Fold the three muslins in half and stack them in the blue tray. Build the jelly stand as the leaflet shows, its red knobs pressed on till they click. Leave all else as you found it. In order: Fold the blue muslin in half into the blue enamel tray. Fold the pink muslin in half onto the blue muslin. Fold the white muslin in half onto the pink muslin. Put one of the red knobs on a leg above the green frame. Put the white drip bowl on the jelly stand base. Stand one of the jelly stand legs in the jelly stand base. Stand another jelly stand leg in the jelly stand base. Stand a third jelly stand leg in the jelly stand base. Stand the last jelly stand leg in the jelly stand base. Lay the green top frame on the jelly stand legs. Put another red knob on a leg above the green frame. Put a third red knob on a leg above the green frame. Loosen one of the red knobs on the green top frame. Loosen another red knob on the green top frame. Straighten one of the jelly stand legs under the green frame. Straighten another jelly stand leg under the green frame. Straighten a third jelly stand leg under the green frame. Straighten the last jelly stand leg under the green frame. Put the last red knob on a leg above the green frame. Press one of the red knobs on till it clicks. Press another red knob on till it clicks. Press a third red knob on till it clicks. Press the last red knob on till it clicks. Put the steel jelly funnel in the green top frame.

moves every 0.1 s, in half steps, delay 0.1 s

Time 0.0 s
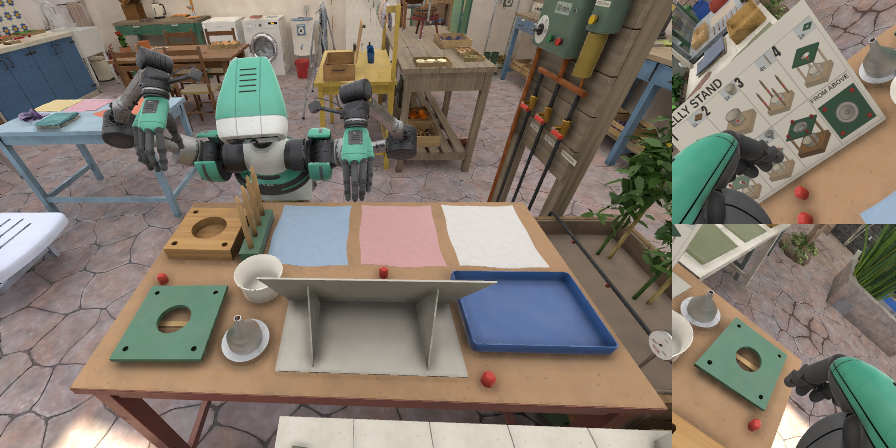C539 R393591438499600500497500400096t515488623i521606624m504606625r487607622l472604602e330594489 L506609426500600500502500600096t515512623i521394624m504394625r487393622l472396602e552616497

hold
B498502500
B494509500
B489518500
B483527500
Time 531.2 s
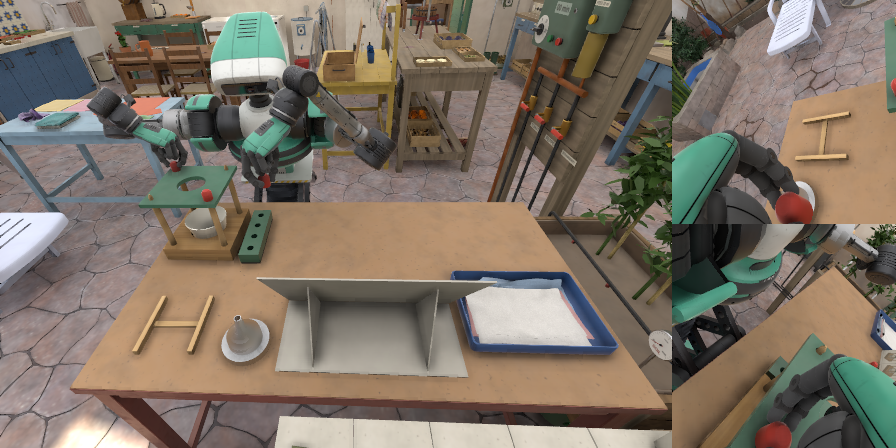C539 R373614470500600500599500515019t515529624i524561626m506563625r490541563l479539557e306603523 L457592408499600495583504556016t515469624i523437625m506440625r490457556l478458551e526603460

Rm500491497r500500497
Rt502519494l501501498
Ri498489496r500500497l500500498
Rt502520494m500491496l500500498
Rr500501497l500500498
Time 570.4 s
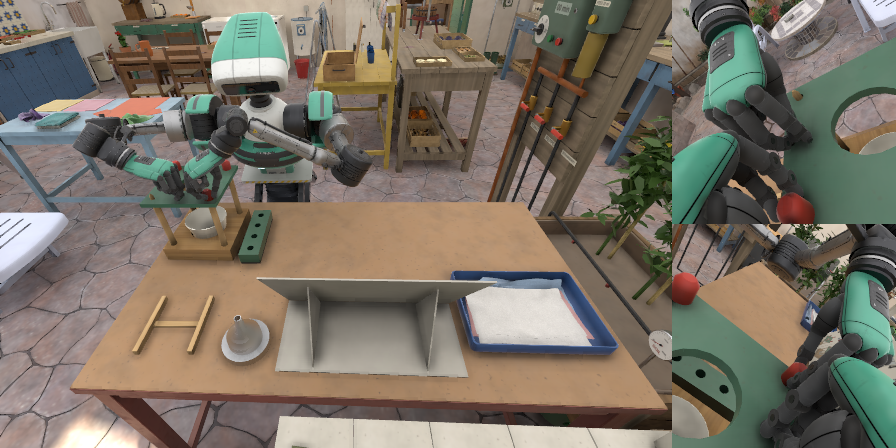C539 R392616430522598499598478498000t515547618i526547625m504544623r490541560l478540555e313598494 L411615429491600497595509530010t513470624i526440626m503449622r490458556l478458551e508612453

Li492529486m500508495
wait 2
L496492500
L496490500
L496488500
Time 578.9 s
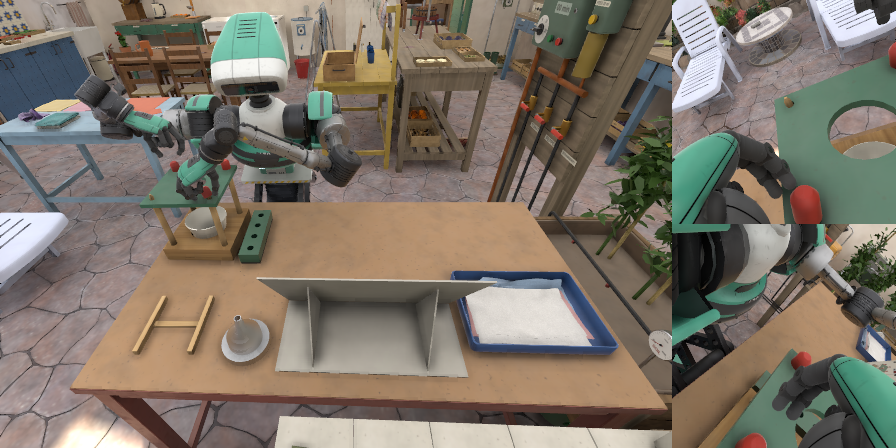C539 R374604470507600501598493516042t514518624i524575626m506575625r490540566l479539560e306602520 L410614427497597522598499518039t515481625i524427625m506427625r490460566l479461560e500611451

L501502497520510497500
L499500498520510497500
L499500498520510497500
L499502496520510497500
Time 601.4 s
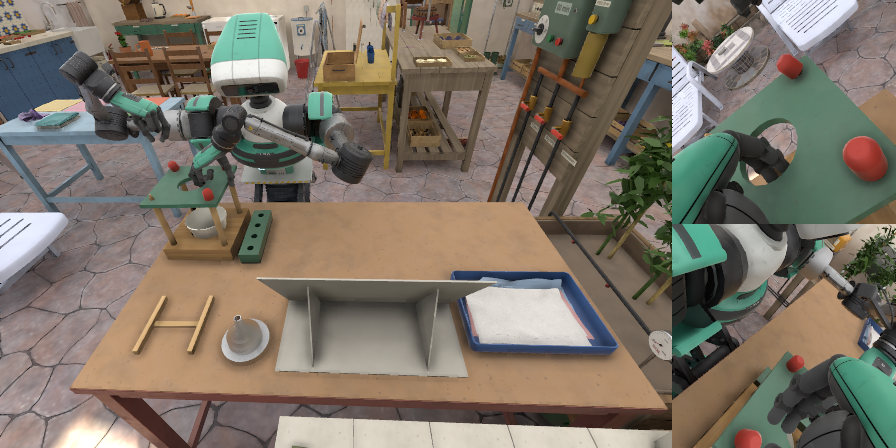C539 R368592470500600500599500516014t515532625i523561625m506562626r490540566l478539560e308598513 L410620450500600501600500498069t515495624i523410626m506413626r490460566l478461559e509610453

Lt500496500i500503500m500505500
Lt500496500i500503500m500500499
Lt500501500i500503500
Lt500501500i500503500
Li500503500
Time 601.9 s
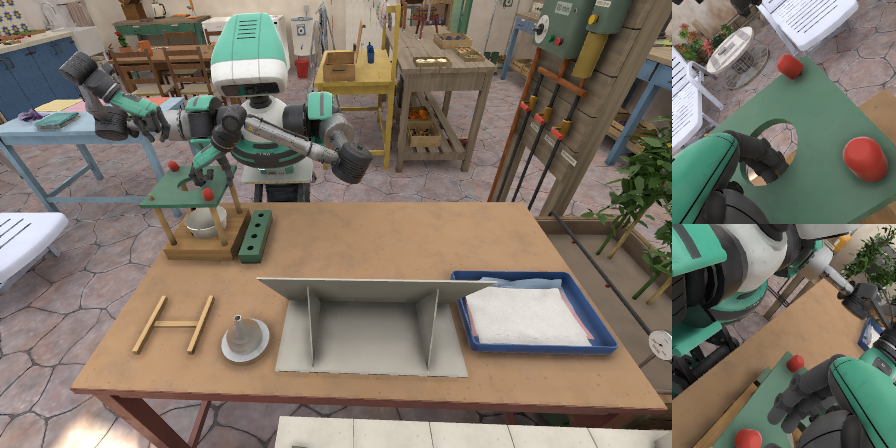C539 R368592470500600500599500516014t515532625i523561625m506562626r490540566l478539560e308598513 L410620450500600501600500498063t515493624i523415626m506414625r490460566l478461559e509609453

Lt500499500i500499500
Lt501483499i500506500m500508500r500500499l500500499
Lt502467495i499514499m499515498r500500497l501500497
Lt503457489i499521497m499521495
Lr500500497l501499497
Lt503457488i498523496m500523494r500500497
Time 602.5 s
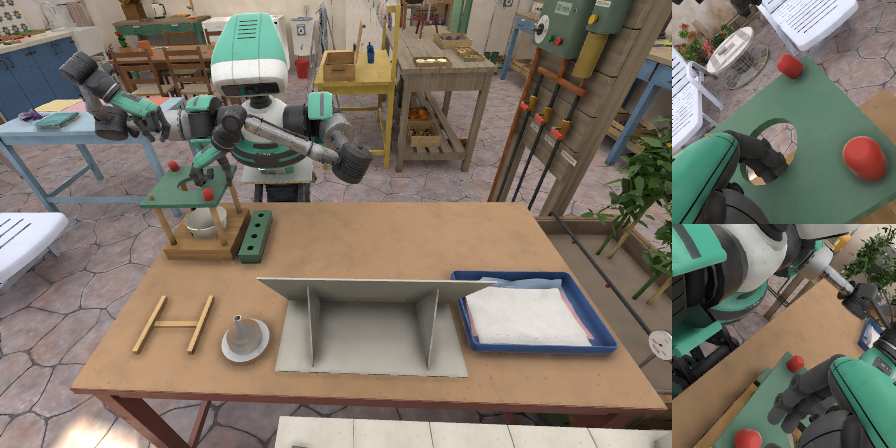C539 R368592470500600500599500516014t515532625i523561625m506562626r490540566l478539560e308598513 L410620450500600501600500498058t515489625i524416626m506416625r490460563l479461556e509610453

Lr500500497l500500498
Lr500500497l500500498
hold
Lr500499497l500499498
hold
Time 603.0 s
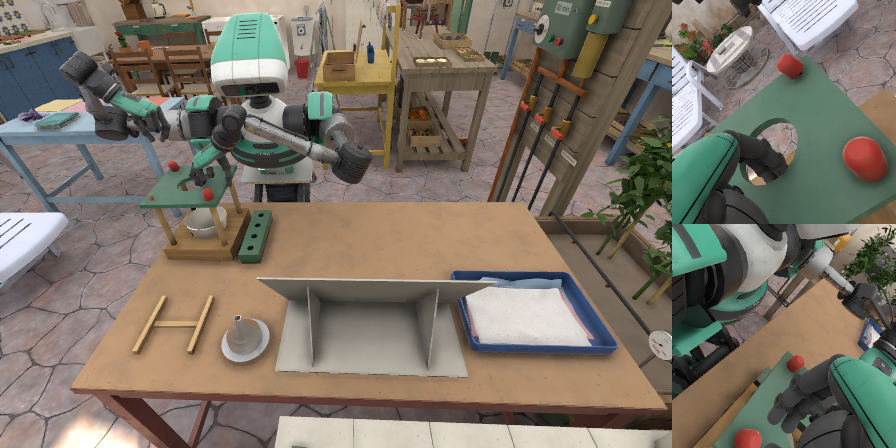C539 R368592470500600500599500516014t515532625i523561625m506562626r490540566l478539560e308598513 L410620450500600501600500498057t515489625i523416626m507416625r490460559l479460554e509609453

hold
L500498500t504457487r499499499l500499498
L500496500499500503500
L500492500
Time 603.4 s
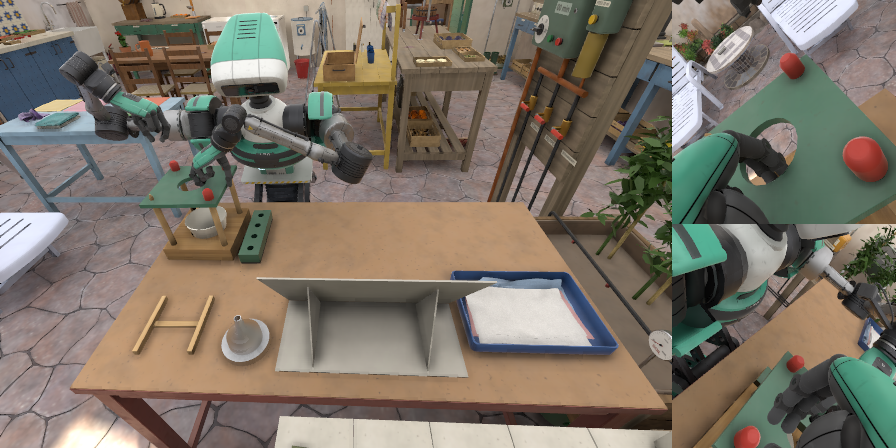C539 R368592470500600500599500516014t515532625i523561625m506562626r490540566l478539560e308598513 L410620450500600501600500498057t515489625i523416626m507416625r490459557l478459551e509609453

L503490501r500499499
L501488502501500502500
L500490500
L500490500500500504500
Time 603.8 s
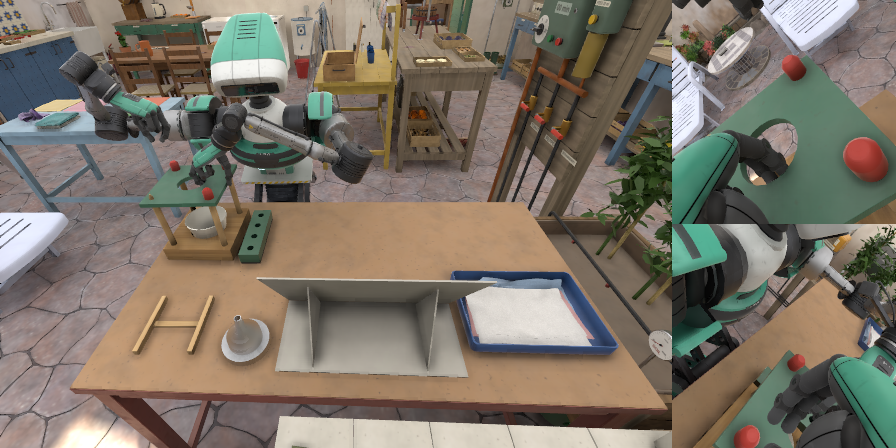C539 R368592470500600500599500516014t515532625i523561625m506562626r490540566l478539560e308598513 L410619450499600500600501498057t515489624i523416626m507416625r490458556l478458551e509609453

L500490500
hold
hold
hold
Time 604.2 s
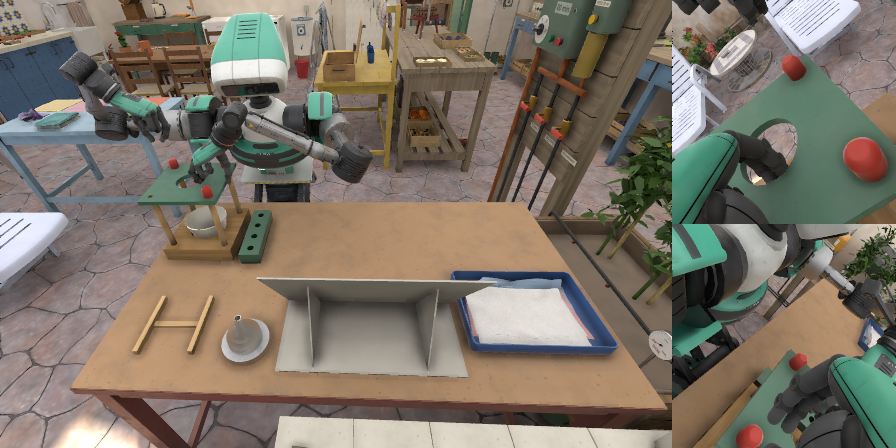C539 R368592470500600500599500516014t515532625i523561625m506562626r490540566l478539560e308598513 L410618450498600500600502498057t515489624i523416626m507416625r490458556l478458551e509609453

L501494502
L501490502
L500486500500500500500
L500484500
L500480500
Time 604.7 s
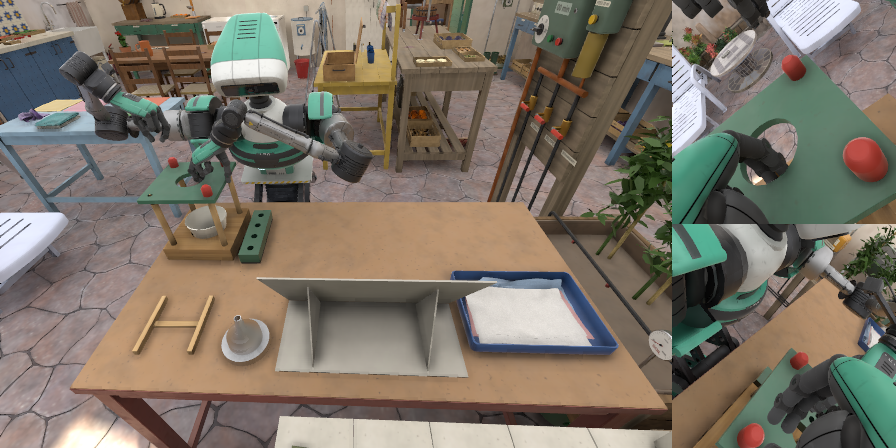C539 R368592470500600500599500516014t515532625i523561625m506562626r490540566l478539560e308598513 L410616450498600500600502498057t515489624i523416626m507416625r490458556l478458551e509608453

L501478502
L501478502
L501478502
L500478500
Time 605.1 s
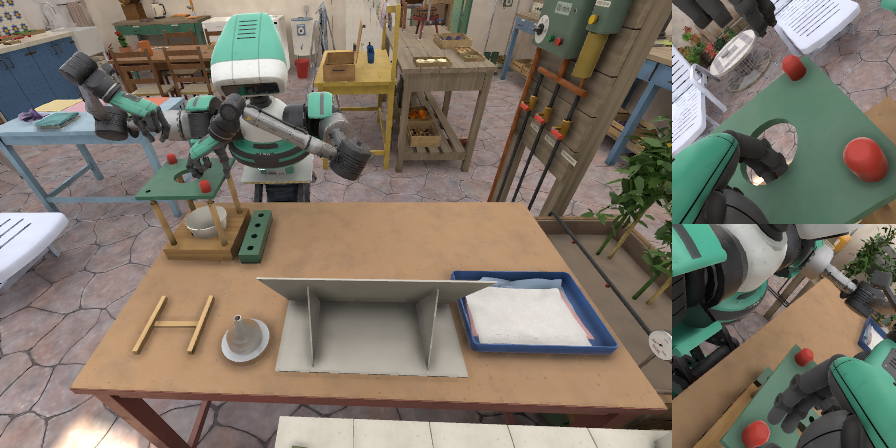C539 R368592470500600500599500516014t515532625i523561625m506562626r490540566l478539560e308598513 L410612450499600500600501498057t515489624i523416626m507416625r490458556l478458551e507606453

L500480500
hold
hold
hold
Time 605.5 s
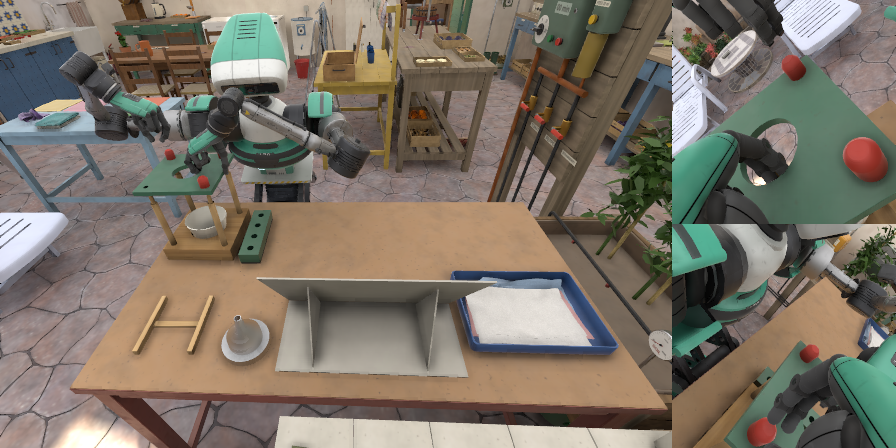C539 R368592470500600500599500516014t515532625i523561625m506562626r490540566l478539560e308598513 L410610450499600500600501498057t515489624i523416626m507416625r490458556l478458551e507604452

L509492501
L520488501
L534486500
L546488502
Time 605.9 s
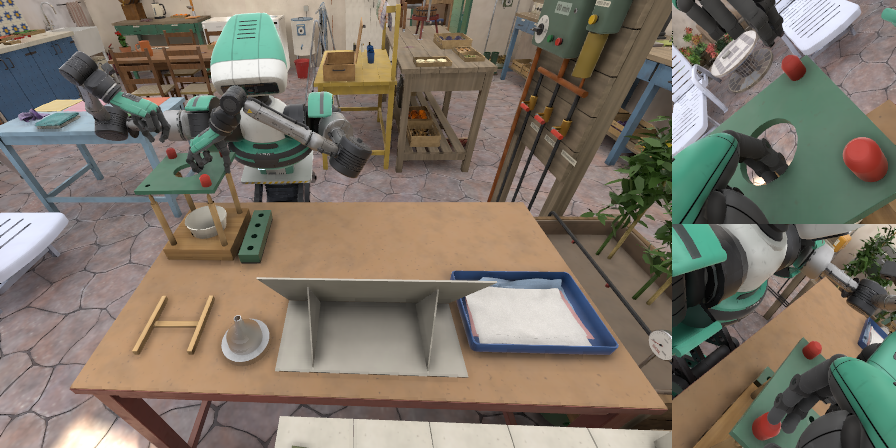C539 R368592470500600500599500516014t515532625i523561625m506562626r490540566l478539560e308598513 L413608450499600500600501498057t515489624i523416626m507416625r490458556l478458551e509604453

L556490502
L563494502e552508519
L566496500501500502500e556508523
L569496501
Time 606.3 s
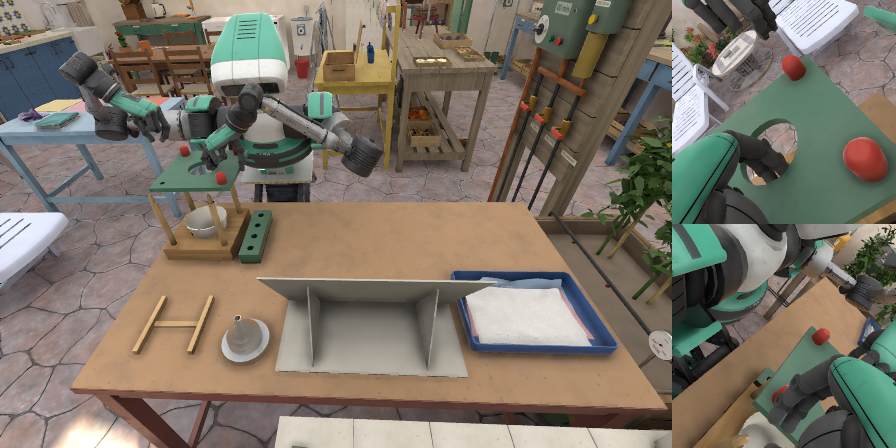C539 R368592470500600500599500516014t515532625i523561625m506562626r490540566l478539560e308598513 L425607450498600500600502498057t515489624i523416626m507416625r490458556l478458551e519606457

L570494503
L570496503
L568496504
L568496504
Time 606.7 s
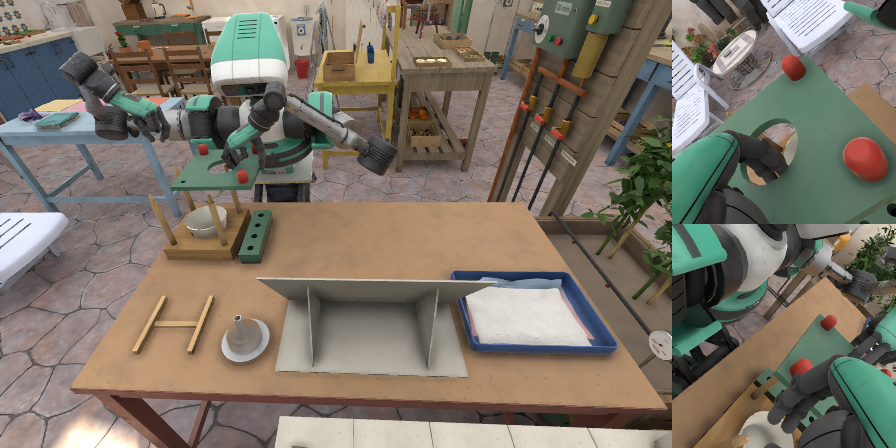C539 R368592470500600500599500516014t515532625i523561625m506562626r490540566l478539560e307598513 L440607450498600500600502498057t515489624i523416626m507416625r490458556l478458551e530609463

L568496504
L570496503
L570498503
L569498501
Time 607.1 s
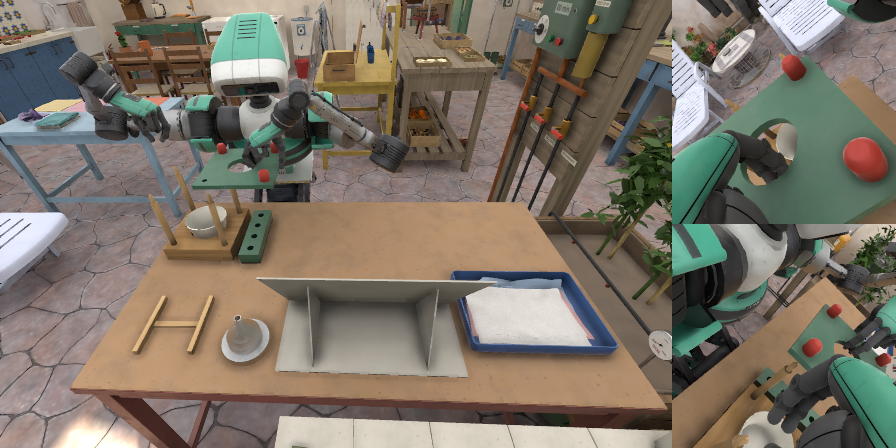C539 R368592470500600500599500516014t515532625i523561625m506562626r490540566l478539560e307598513 L454607451498600500600502498057t515489624i523416626m507416625r490458556l478458551e540611470

L567498502
L567496502e541498546
L568496504
L568496504
